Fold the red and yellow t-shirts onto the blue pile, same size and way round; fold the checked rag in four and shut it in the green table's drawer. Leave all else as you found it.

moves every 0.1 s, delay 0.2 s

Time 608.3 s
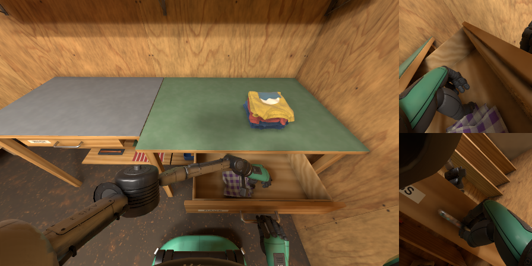C546 R561651278501547588498412547000t515538624i520552625m504551625r488555621l471553610e612584233 L571654313522598497402522499029t515475624i521431625m504431625r488431621l472429609e467582282 E500540

hold
hold
L500502500
L500503500
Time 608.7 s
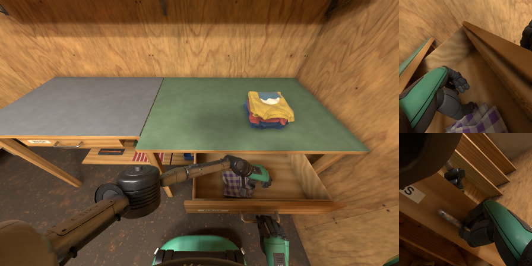C546 R561651278501547588498412547000t515538624i520552625m504551625r488555621l471553610e612584233 L571654313522598497402522499029t515475624i521431625m504431625r488431621l472429609e468582282 E500540

L500502499
hold
hold
hold
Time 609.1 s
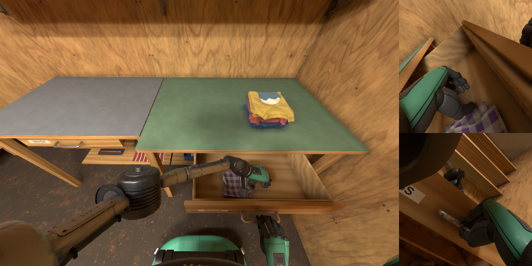C546 R561651278501547588498412547000t515538624i520552625m504551625r488555621l471553610e612584233 L571655313522598497402522499029t515475624i521431625m504431625r488431621l472429609e468582282 E500540

L500502500
L500503500
Lt500500501
Lt500501501
hold
Rm500497498
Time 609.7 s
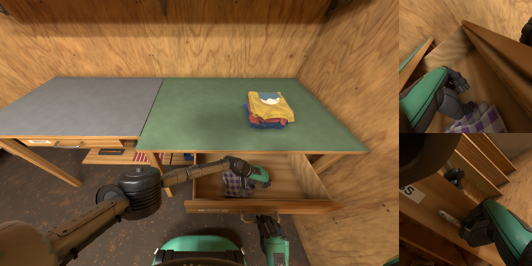C546 R561651278501547588498412547000t515538624i520552625m504551625r488555621l471553610e612585233 L571655314522598497402522499028t515474624i521431625m504431625r488431621l472429609e468582282 E500540

Lt499502501
L500503499
L499503498t499503500
Rm501497498 L498503497
L497503496
L496502495t501504501
L496501495
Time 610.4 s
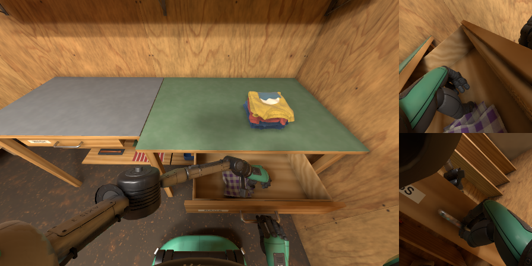C546 R561651278501547588498412547000t515538624i520552625m504551625r488555621l471553610e612584233 L571655313522598497402522499027t514474624i521431625m504431625r488431621l472429609e468582282 E500540

L496501495t502505501
L496502495t502505501
L496502496t502505501
L496502495t503505501
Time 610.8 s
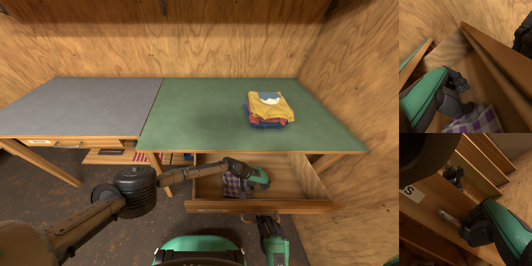C546 R561651278501547588498412547000t515538624i520552625m505551625r488555621l471553610e612584233 L570655311522598497402522499028t514474624i521431625m504431625r488431621l472429609e465583282 E500540

L496502495t503505501
L496502495
L496502496t502505501
L497502496
